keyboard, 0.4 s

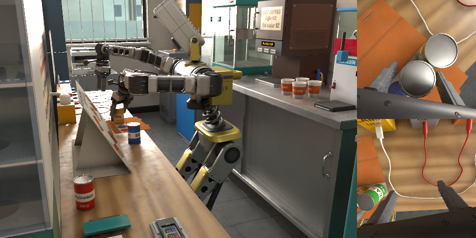R -424 353 1809, -10 99 -5, -47 0 88, 80. L -307 444 1634, -34 91 24, 58 0 81, 74. Base. Camera 505, 0 28 96, 100 1 0

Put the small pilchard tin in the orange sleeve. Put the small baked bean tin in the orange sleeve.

L> d3 r14 s2
